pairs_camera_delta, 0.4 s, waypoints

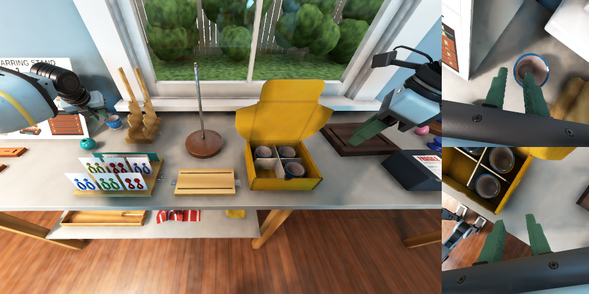R 323 -26 347, -17 56 81, 70 -51 50, 30. L -489 -125 601, -18 30 94, 92 -27 27, 24. Base. Head 0 46. Camera 423, 0 -70 -72

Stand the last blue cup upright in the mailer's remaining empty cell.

R: position x=+0 y=+0 z=+0 | L: position x=-7 y=+12 z=+34 rotation rx=+0.0 ry=-0.1 rz=+0.1 | base forward=+0 left=+0 turn_left=+0.0
